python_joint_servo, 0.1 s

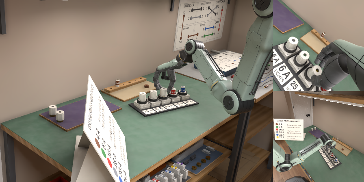R joints 31 4 114 15 -85 -23, 534 -191 86, 0 0 -100, 100 -8 0, 36, tips 19 29 148, 30 83 150, 8 84 150, -13 48 79. Torso joints 724. Base. Camera -129 1282 723, 45 -81 -38, -86 -51 8
arm.servo_j([0.544, 0.074, 1.995, 0.270, -1.478, -0.406])
arm.gripper.move(0.036)
arm.move_thumb(0.019, 0.029, 0.148)
arm.move_index(0.030, 0.083, 0.150)
arm.move_middle(0.008, 0.084, 0.150)
arm.move_ring(-0.013, 0.048, 0.079)
torso.move(0.724)
base.move(0.000, 0.000, 0.000)

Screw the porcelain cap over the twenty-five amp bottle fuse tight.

arm.servo_j([0.611, 0.136, 1.915, 0.461, -1.580, -0.720])
arm.move_thumb(0.019, 0.028, 0.148)
arm.move_ring(-0.013, 0.048, 0.080)
